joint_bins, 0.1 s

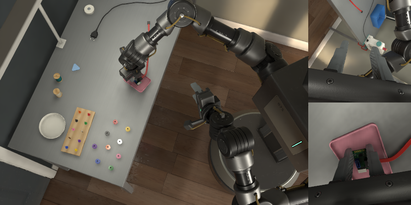R joints -54 135 20 85 -48 28 -160, 532 -527 16, 0 1 -100, -96 -26 0, 24. L joints 103 -7 -55 89 -68 6 10, 396 -240 349, -7 -82 -57, -6 -56 82, 40. Torso joints 591. Camera 691 89 1472, -12 -30 -95, -90 44 -2

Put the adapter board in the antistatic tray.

128 128 128 128 128 128 128 80 128 128 128 128 128 128 128 92 128
